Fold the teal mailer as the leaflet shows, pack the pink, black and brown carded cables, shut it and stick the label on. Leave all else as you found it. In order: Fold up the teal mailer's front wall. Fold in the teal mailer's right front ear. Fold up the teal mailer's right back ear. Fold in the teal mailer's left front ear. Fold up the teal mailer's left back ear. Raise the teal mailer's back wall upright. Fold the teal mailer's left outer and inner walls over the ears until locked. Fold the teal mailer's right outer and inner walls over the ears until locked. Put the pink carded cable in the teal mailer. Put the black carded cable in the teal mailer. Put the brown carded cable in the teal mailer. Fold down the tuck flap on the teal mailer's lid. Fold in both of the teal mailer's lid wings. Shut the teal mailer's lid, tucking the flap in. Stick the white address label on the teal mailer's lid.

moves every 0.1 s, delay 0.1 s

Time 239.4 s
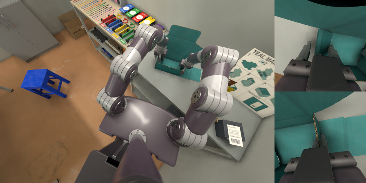C569 R605670375515592537593499464006e580566309 L554665396512595528593500463061e515566337

L499507519507501509500
L500505514504501505500
hold
hold
L499502500501501500460
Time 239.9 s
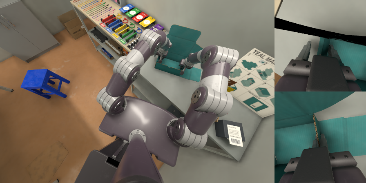C569 R605670375515592536593499464006e580566309 L553667402502593536592512463061e517571338

L500503500500502501460
L498503500500502502460
L494502501501501503480
L495504500503500507500
L495503501504499509500
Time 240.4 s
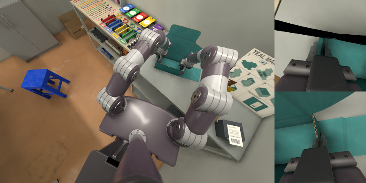C569 R605670375515592536593499464007e581566309 L554667402504593536591511461023e518571338

L497503500503499508500
L498504499
L499507499501500504500
L499510499
L499512499
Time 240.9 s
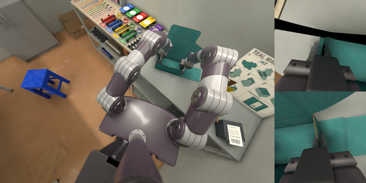C569 R606670375515592536593499464006e581566309 L553668403499592538591517461022e519572338

L499514499500500502500
L499514498499500501500
L500514498499500501500
L501514498499500500500
L501513497499501498500
